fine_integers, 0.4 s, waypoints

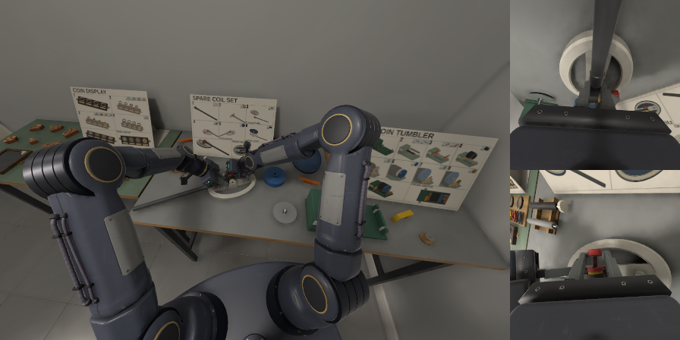R 560 -23 49, 46 44 -77, 7 -88 -47, 34. L 522 11 47, 4 -56 -83, 100 9 0, 17. Base. Camera 49 -18 650, 63 -15 -76, -23 -97 0
56010,-2340,4945,-25698,707,-6573,3384,52238,1097,4740,17911,19554,-5546,1704,0,0,0

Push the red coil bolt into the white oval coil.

56948,-2141,4919,-25891,455,-5629,3863,52198,1139,4783,17937,19579,-5523,37,13,-6,0
